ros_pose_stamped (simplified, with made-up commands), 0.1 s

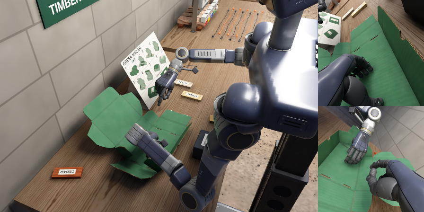R 460 -197 985, 9 27 -96, 18 94 28, 0, tips 33 78 95, 29 110 122, 6 40 64, -10 38 59, -22 38 55. L 417 34 867, 1 1 -100, -9 100 0, 63, tips 15 -8 125, 21 -88 125, 4 -85 125, -12 -86 122, -28 -88 109. Base. Camera 50 733 1767, 33 -70 -63, -91 -42 -1
right_pose: {position: {x: 0.4596, y: -0.1974, z: 0.9848}, orientation: {x: 0.098, y: 0.985, z: 0.139, w: 0.033}}
right_gripper: {position: 0.0000}
right_thumb: {thumb_x: 0.0332, thumb_y: 0.0779, thumb_z: 0.0946}
right_index: {index_x: 0.0291, index_y: 0.1098, index_z: 0.1215}
right_middle: {middle_x: 0.0056, middle_y: 0.0403, middle_z: 0.0642}
right_ring: {ring_x: -0.0098, ring_y: 0.0378, ring_z: 0.0590}
right_little: {little_x: -0.0219, little_y: 0.0376, little_z: 0.0545}
left_pose: {position: {x: 0.4169, y: 0.0344, z: 0.8670}, orientation: {x: -0.047, y: 0.999, z: 0.002, w: 0.007}}
left_gripper: {position: 0.0634}
left_thumb: {thumb_x: 0.0153, thumb_y: -0.0080, thumb_z: 0.1248}
left_index: {index_x: 0.0210, index_y: -0.0876, index_z: 0.1248}
left_middle: {middle_x: 0.0042, middle_y: -0.0853, middle_z: 0.1248}
left_ring: {ring_x: -0.0123, ring_y: -0.0860, ring_z: 0.1218}
left_little: {little_x: -0.0278, little_y: -0.0881, little_z: 0.1091}
base: {forward: 0.0000, left: 0.0000, turn_left: 0.000}

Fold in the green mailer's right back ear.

right_pose: {position: {x: 0.4916, y: -0.2308, z: 0.9544}, orientation: {x: 0.103, y: 0.981, z: 0.148, w: 0.065}}
right_thumb: {thumb_x: 0.0331, thumb_y: 0.0779, thumb_z: 0.0941}
right_index: {index_x: 0.0291, index_y: 0.1096, index_z: 0.1216}
right_middle: {middle_x: 0.0056, middle_y: 0.0407, middle_z: 0.0643}
right_ring: {ring_x: -0.0098, ring_y: 0.0378, ring_z: 0.0584}
right_little: {little_x: -0.0217, little_y: 0.0376, little_z: 0.0544}
left_pose: {position: {x: 0.4167, y: 0.0356, z: 0.8527}, orientation: {x: -0.045, y: 0.999, z: 0.001, w: 0.002}}
left_gripper: {position: 0.0607}
left_thumb: {thumb_x: 0.0143, thumb_y: -0.0110, thumb_z: 0.1248}
left_index: {index_x: 0.0210, index_y: -0.0846, index_z: 0.1258}
left_middle: {middle_x: 0.0042, middle_y: -0.0853, middle_z: 0.1258}
left_ring: {ring_x: -0.0123, ring_y: -0.0858, ring_z: 0.1217}
left_little: {little_x: -0.0280, little_y: -0.0884, little_z: 0.1097}
base: {forward: 0.0000, left: -0.0001, turn_left: 0.000}
